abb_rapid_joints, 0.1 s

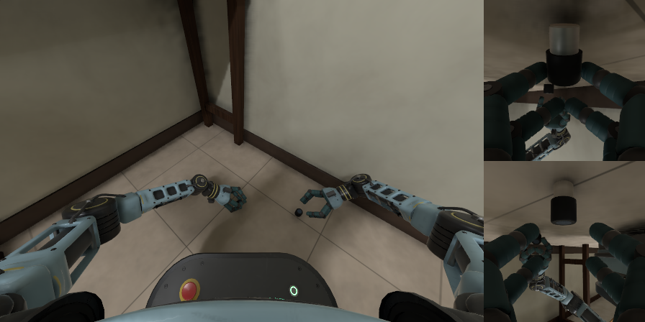R joints 45 52 -81 54 -39 75 -36, 417 -280 79, -14 81 -57, -99 -17 0, 44, tips 19 -30 131, 19 30 131, -19 30 131, -19 -30 131. L joints 48 29 -88 68 -56 37 2, 456 0 57, 0 -78 -63, 100 0 -1, 25, tips 19 20 131, 19 -21 131, -19 -7 127, -19 9 127. Torso joints 35. Base. Head 0 50. Camera 129 -1 731, 64 0 -77, 0 -100 0
T_ROB_R: MoveAbsJ [45.3,52.5,-81.0,54.1,-39.3,75.2,-35.9], vmax, fine, tool0;
T_ROB_R: g_MoveTo 44.4;
T_ROB_R: Set_thumb [18.6,-30.3,131.5];
T_ROB_R: Set_index [18.6,30.4,131.4];
T_ROB_R: Set_middle [-18.6,29.8,130.8];
T_ROB_R: Set_ring [-18.6,-29.6,130.9];
T_ROB_L: MoveAbsJ [48.4,28.6,-87.9,67.9,-56.2,37.1,1.9], vmax, fine, tool0;
T_ROB_L: g_MoveTo 24.5;
T_ROB_L: Set_thumb [19.1,20.0,130.5];
T_ROB_L: Set_index [18.6,-20.7,130.8];
T_ROB_L: Set_middle [-18.6,-7.1,126.9];
T_ROB_L: Set_ring [-18.6,8.6,127.2];
Set_torso [35.3];
Set_base [0.0,0.0,0.0];
Set_head [-0.1,49.9];

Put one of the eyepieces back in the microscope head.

T_ROB_R: g_MoveTo 44.5;
T_ROB_R: Set_thumb [18.6,-30.0,131.5];
T_ROB_R: Set_index [18.6,30.6,131.3];
T_ROB_R: Set_middle [-18.6,30.1,130.9];
T_ROB_R: Set_ring [-18.6,-29.0,131.1];
T_ROB_L: MoveAbsJ [46.0,27.2,-83.7,63.6,-52.5,42.6,-6.6], vmax, fine, tool0;
T_ROB_L: g_MoveTo 10.0;
T_ROB_L: Set_thumb [19.0,12.3,128.2];
T_ROB_L: Set_index [18.6,-6.9,125.9];
T_ROB_L: Set_middle [-18.6,-6.7,126.7];
T_ROB_L: Set_ring [-18.6,7.5,126.6];
Set_base [0.0,0.1,0.0];
Set_head [-0.2,49.9];
